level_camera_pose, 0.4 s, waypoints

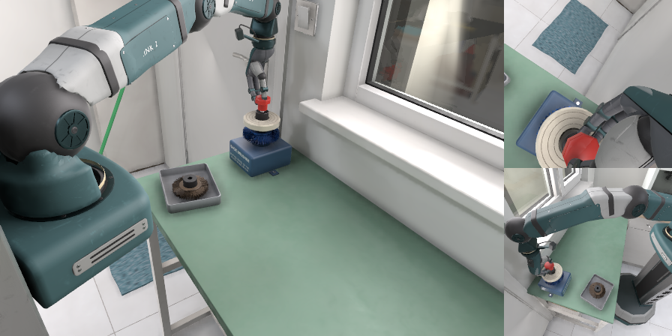R 40 410 999, 24 80 -55, -32 60 73, 26, tips 14 29 123, 22 69 125, 4 71 125. Camera 625, 2 55 84, 100 -3 0
R510603500524580445468560573026t500500500i500500500m500500500

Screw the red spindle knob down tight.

R511603499468580449543560568012t502506499i499490498m500493498
